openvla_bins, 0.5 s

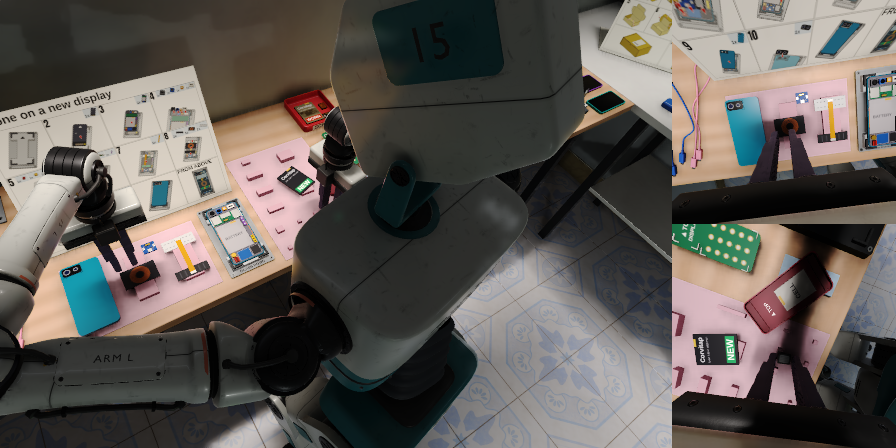R -15 -37 1036, -12 57 81, 68 64 -35, 29. L -406 70 837, -12 58 81, 84 -38 39, 18. Base. Camera 1665, 12 -58 -81

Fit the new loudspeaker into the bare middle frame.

127 132 135 128 129 129 58 128 128 128 128 128 128 37 128 128 128
